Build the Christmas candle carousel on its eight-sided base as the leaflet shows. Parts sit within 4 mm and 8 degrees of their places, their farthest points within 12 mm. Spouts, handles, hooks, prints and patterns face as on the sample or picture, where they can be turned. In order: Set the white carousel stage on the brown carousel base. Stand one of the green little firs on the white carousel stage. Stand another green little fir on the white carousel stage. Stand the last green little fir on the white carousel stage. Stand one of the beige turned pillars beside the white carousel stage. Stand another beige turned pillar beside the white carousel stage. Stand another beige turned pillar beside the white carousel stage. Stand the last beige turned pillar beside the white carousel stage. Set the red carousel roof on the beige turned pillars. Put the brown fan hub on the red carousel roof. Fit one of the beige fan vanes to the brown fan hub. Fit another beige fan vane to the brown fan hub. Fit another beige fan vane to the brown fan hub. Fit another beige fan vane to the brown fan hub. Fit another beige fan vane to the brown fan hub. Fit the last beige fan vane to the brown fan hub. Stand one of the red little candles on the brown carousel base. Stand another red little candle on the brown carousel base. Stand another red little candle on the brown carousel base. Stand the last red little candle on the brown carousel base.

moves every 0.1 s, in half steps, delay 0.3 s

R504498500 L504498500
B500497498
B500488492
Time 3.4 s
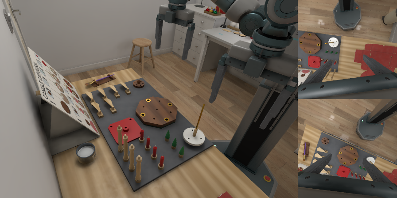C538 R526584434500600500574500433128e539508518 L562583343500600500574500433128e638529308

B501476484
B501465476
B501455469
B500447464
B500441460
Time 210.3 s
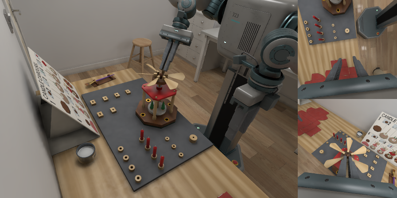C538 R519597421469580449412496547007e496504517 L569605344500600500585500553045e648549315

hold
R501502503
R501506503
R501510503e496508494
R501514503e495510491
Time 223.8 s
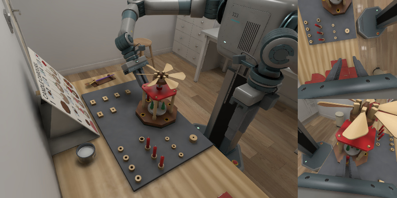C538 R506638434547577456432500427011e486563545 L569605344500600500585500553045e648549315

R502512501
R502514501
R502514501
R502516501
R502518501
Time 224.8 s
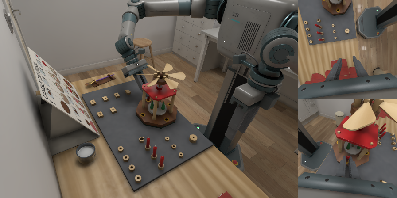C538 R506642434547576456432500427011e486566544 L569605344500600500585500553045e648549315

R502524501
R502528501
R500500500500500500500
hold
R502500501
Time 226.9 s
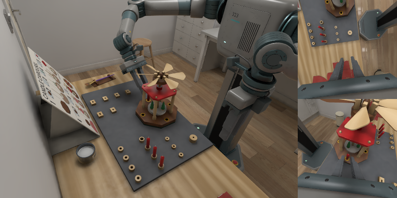C538 R503638437547577457432500427025e486564548 L562607343497600504585500553030e645550315

R443432617533500534500 L403564480542500529500
R442430625534500534500 L404566478542498529500
R442430630534500536500 L409566481540498528500
R443430632535500537500e526440552 L413564482539498525500
R444432633535500537500e527442549 L423560489533500523500
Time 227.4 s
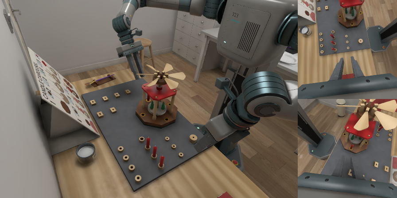C538 R495628452536586465432499427025e489551558 L546617340484595527585499552030e641560315

R446434629534500536500e528450547 L436552495526500519500
R451440620530500530500e527462544 L454546504516500512500
R456448605525500526500 L468536511507498508500
R465460585 L483522512503498504500
R473472565511500510500
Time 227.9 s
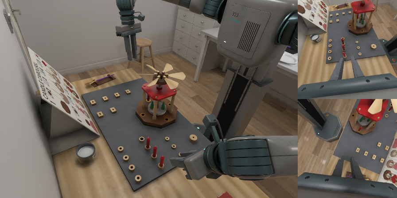C538 R482613479511599488432499427025e495539570 L527630337469580552585499552030e632573319

R484484541
hold
hold
hold
hold
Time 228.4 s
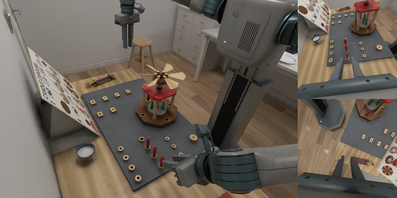C538 R475605496499600499432499427025e499536578 L523635338466576555585500553030e629577320

hold
L502498501
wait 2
L496510509
L489524517
L485536526
L481542531
L483542532
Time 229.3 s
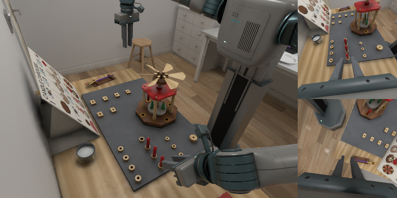C538 R475605497499600500432499427025e500536579 L522636339466576555585500553030e629578320

L483538530
L490524520
hold
L500504504
hold
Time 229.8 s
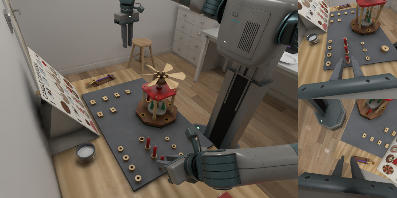C538 R474605497499600500432499427025e500536579 L519644344466576555585500553030e626582322

hold
hold
L502498501500502500470
hold
hold
hold
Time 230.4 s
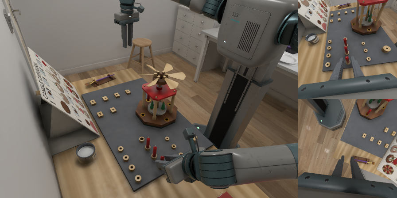C538 R474605497499600500432499427025e500536579 L518645345466576555585500553030e625583323

L502490501
L504476502e497484496
L504462502
L504454506
L508452524
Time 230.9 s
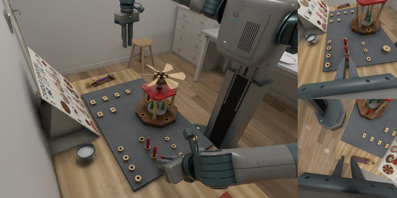C538 R474605497499600500432499427025e500536579 L518645345466576555585500552011e624583323

L515456552
L522460579
L529466605
L531472624
L533478634
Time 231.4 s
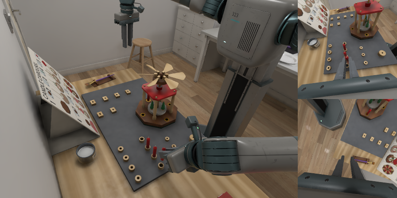C538 R474605497499600500432499427025e500536579 L519638348466577555585500552011e626578321

L533484638
L533492638
L531500637e488502503
L527508633
L518512615
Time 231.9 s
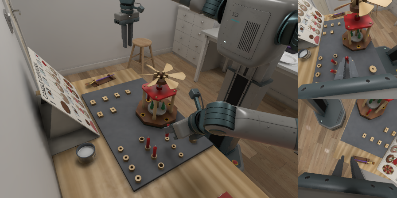C538 R475605497499600500432499427025e500536579 L524632371466577554585500553011e631577320

L509520591
L502524561
L497524539
L496518522
L497510512
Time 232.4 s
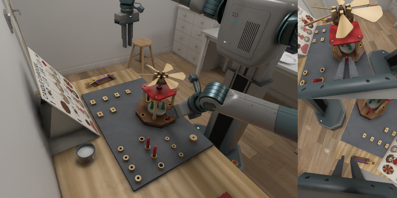C538 R474605497499600500432499427025e499536579 L529634395466577555585500552011e627578321

hold
hold
hold
hold
hold
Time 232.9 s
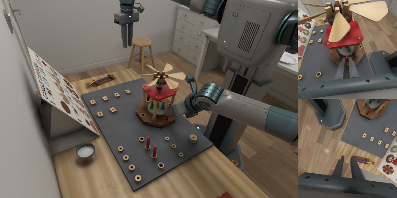C538 R474605497499600500432499427025e499536579 L528638401466577555585500552011e624581322

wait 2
L504500502
L504502502
L503506504
L503508504
L502512501
L502512501
L503514499
L504514500
L504516500
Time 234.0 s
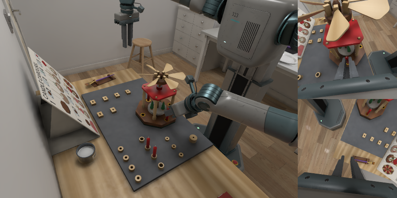C538 R474605497499600500432499427025e500536579 L528639401467577555585500552011e624582322

L503518499
L502518501
L502520501
L504520502
L504522500
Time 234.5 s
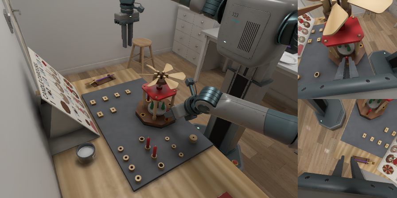C538 R475605497499600500432499427025e500536579 L527642401466576555585500552011e625583323

L504522500
L504524500
L504526500498500499500
L500500500500500500500
L502500501498500499500
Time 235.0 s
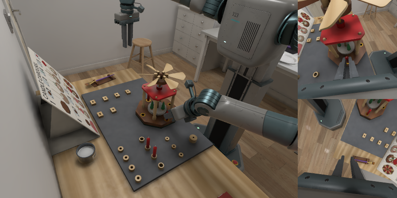C538 R475605497499600500432499427025e499536578 L527643401466576555585500552011e625584323

hold
L502500501
hold
hold
L502500501500500500514
